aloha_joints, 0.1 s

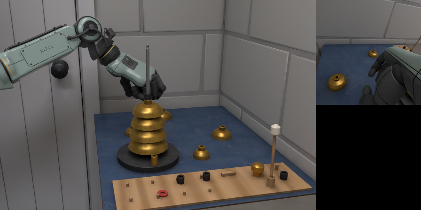R joints -24 8 101 -23 -72 69, 634 189 96, 24 33 -92, 80 -60 -1, 13, tips 22 33 129, 23 79 131, 8 52 89, -13 48 79. Torso joints 771. Base. Camera 410 -749 400, 26 91 -32, 96 -27 0
[-0.419, 0.133, 1.757, -0.396, -1.253, 1.206, 0.12, 0.022, 0.033, 0.129, 0.023, 0.079, 0.131, 0.008, 0.052, 0.089, -0.013, 0.048, 0.079, 0.771, 0.000, 0.000, 0.000]

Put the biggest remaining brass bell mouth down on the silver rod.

[-0.441, 0.220, 1.582, -0.413, -1.163, 1.253, 0.12, 0.022, 0.033, 0.129, 0.024, 0.079, 0.131, 0.007, 0.053, 0.089, -0.013, 0.048, 0.079, 0.771, 0.000, 0.000, 0.000]
